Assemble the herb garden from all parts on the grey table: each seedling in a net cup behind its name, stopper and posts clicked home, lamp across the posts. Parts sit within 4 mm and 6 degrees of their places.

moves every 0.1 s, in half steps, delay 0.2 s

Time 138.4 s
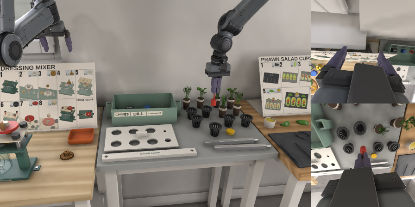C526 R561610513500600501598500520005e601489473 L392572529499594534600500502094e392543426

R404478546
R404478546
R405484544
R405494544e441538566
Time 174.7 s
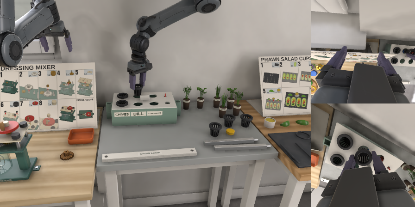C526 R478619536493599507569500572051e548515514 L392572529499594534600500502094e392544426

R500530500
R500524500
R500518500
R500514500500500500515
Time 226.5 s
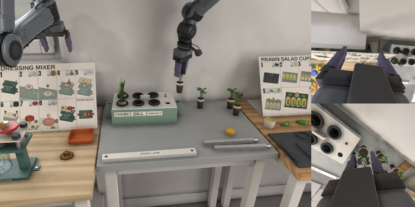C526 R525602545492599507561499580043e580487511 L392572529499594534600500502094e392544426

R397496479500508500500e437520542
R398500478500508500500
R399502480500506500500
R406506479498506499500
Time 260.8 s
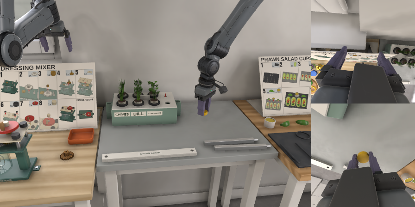C526 R549631504500600500563500578034e590499489 L392572529499594534600500502094e392544426

R408468537500500500500e462514544
R409470540e457516546
R412476539e451518546
R422488535e450520541
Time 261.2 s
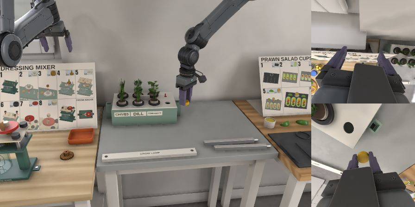C526 R529624512500600500563500578034e583501499 L392572529499594534600500502094e392544426

R438502525e453522531
R463512514e466520517
R481516507e479514508
R495512502
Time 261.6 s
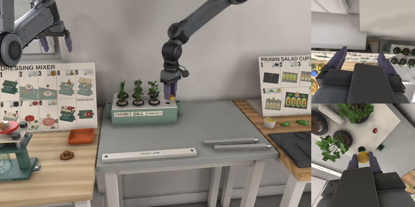C526 R516623518500600500563500578034e573506506 L392572529499594534600500502094e392544426

R498504499502500501500
hold
R502500501
hold
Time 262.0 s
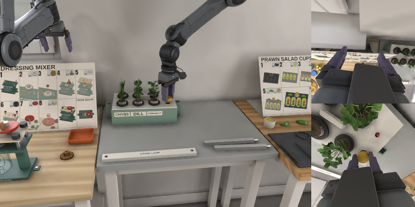C526 R515625519500600501563500578034e572507506 L392572529499594534600500502094e392544426

hold
R500508500
R500518500498500499500
R500520500
R500518500
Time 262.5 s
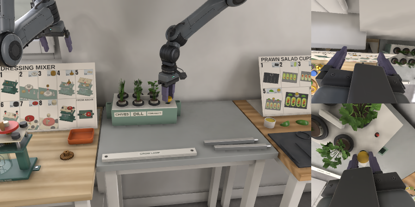C526 R515626519500600501563500578034e571508506 L392572529499594534600500502094e392544426

R501516498
R500514500
R500518500
R500520500
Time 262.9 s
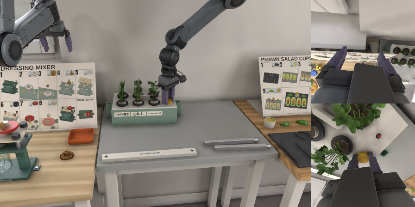C526 R515629519500600500563500578034e570509506 L392572529499594534600500502094e392543426

hold
hold
R501514498
R501508498
R501502498
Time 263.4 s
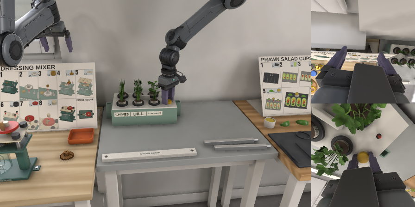C526 R515629519500600499563501578034e570509506 L392572529499594534600500502094e392544426

R500498500
hold
hold
R500498500501502498513
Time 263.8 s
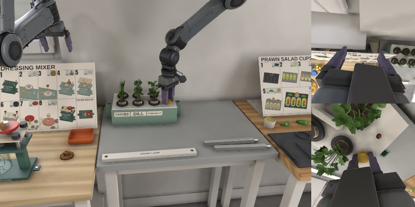C526 R515629519500600500563500578034e570509505 L392572529499594534600500502094e392544426

hold
hold
hold
hold
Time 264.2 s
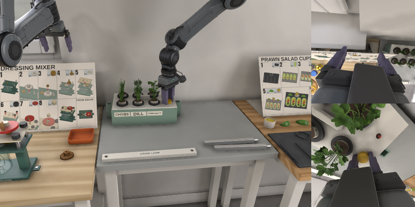C526 R515629519500600500564500577043e570509505 L392572529499594534600500502094e392544426

hold
R505492498
R510476492
R523470484499504502500
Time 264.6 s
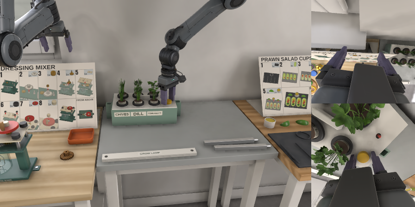C526 R515628519501600500564500577047e571509505 L392572529499594534600500502094e392544426

R537480473495514502500e539476483
R543490465493526501500
R540498465490532502500
R537504466490534502500
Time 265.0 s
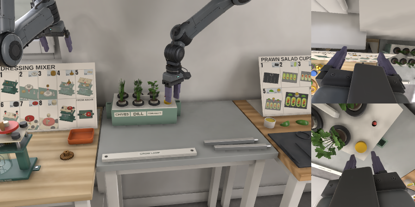C526 R522623513499600497571502570047e578504501 L392572529499594534600500502094e392544426

R536508470490536502500
R530508472489536504500
R530508472489536504500
R530508474490534502500
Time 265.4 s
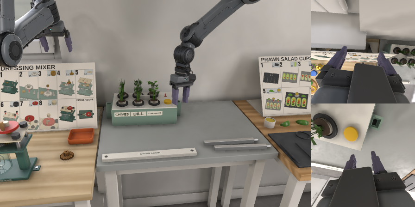C526 R530625506495599490587509548047e584503495 L392572529499594534600500502094e392544426

R529510476490534502500
R526510477490536502500
R529508476490536502500e515492481
R527510475489536504485e515492482
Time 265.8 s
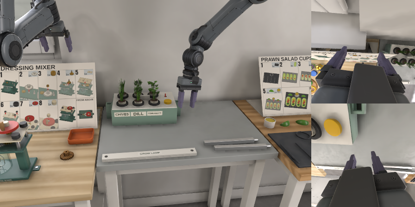C526 R536627501490598485597513522047e588503489 L392572529499594534600500502094e392544426

R525510479489536504500
R523508478490534502500
R525508479490534502500
R525510479490536502500
